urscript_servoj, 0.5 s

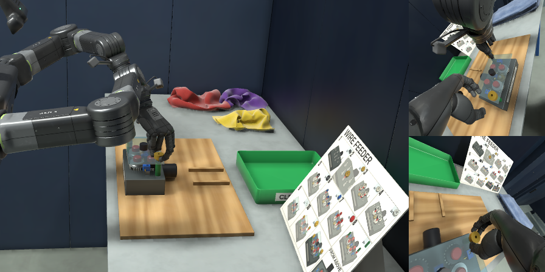R joints 111 14 -91 97 71 -113 123, 515 -46 126, 0 1 -100, 69 -72 0, 20, tips 13 27 124, 24 62 126, 6 62 125, -10 43 56, -22 42 51. L joints 118 57 -90 122 90 -65 29, 454 144 168, 0 1 -100, -77 64 0, 33, tips 15 -23 125, 24 -71 126, 6 -71 125, -10 -40 66, -22 -39 59. Torso joints 181. Base. Camera 340 -1445 762, 19 91 -38, 98 -18 8
servoj([1.9359, 0.2363, -1.5867, 1.6870, 1.2383, -1.9642, 2.1516]) # right
rq_move(203) # right
set_thumb([0.013, 0.027, 0.124]) # right
set_index([0.024, 0.062, 0.126]) # right
set_middle([0.006, 0.062, 0.125]) # right
set_ring([-0.010, 0.043, 0.056]) # right
set_little([-0.022, 0.042, 0.051]) # right
servoj([2.0666, 0.9885, -1.5683, 2.1218, 1.5700, -1.1384, 0.5005]) # left
rq_move(167) # left
set_thumb([0.015, -0.023, 0.125]) # left
set_index([0.024, -0.071, 0.126]) # left
set_middle([0.006, -0.071, 0.125]) # left
set_ring([-0.010, -0.040, 0.066]) # left
set_little([-0.022, -0.039, 0.059]) # left
set_torso([0.181])
set_base([0.000, 0.000, 0.0000])

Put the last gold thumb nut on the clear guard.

servoj([2.0268, 0.1435, -1.7115, 1.5368, 1.4376, -1.9843, 2.4002]) # right
rq_move(243) # right
set_thumb([0.018, 0.045, 0.119]) # right
set_index([0.023, 0.053, 0.123]) # right
set_middle([0.006, 0.054, 0.122]) # right
set_ring([-0.011, 0.042, 0.056]) # right
servoj([2.0337, 0.9335, -1.5772, 2.1569, 1.5368, -1.0936, 0.5196]) # left
set_index([0.024, -0.070, 0.126]) # left
set_middle([0.006, -0.071, 0.126]) # left
set_little([-0.021, -0.039, 0.059]) # left
set_base([0.000, 0.000, 0.0004])
